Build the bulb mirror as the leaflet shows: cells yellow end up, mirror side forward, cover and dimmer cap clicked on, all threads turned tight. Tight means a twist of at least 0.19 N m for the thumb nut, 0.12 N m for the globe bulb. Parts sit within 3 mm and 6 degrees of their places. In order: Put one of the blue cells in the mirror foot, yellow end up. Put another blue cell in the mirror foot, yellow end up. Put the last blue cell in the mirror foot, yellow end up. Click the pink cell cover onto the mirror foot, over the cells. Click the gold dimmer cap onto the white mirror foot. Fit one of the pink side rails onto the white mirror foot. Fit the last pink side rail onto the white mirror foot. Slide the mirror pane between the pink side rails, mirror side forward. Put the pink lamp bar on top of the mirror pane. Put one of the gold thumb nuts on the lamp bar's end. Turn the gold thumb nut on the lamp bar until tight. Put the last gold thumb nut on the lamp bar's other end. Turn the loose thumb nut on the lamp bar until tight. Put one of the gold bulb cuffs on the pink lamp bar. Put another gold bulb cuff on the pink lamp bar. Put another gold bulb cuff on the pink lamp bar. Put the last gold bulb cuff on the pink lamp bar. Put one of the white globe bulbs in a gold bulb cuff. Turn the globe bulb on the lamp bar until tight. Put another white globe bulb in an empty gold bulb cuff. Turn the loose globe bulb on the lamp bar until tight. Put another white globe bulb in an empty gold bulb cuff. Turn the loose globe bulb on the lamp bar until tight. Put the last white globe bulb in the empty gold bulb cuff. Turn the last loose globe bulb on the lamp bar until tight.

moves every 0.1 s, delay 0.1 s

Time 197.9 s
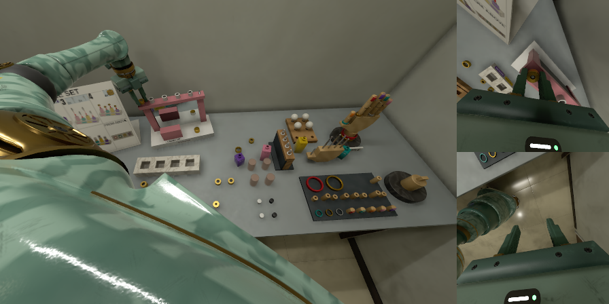C556 R623595238500600500600500492055e624534166 L410611394499600500573501568023e400545323 E535556

L500499500499555500500
L500499500499555500500
L500499500500554500500
L500499500500555500500
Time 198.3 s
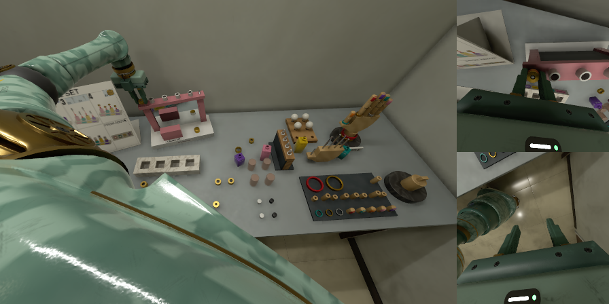C556 R623595238500600500600500492055e624534166 L410611394499600500600501492023e400546323 E535556

L500499500499555499500
L500499500499555499500
L500499500500555500500
L500499500500554500500
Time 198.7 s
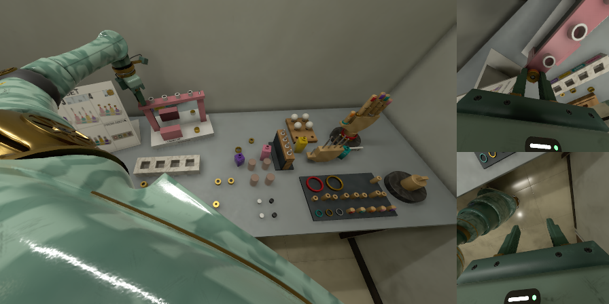C556 R623595238500600500600500492055e624534166 L410611394499600499561500421023e400548323 E535556

L500499500499554500500
L500499500499555500500
L500499499499555499500
L500499499499555499500
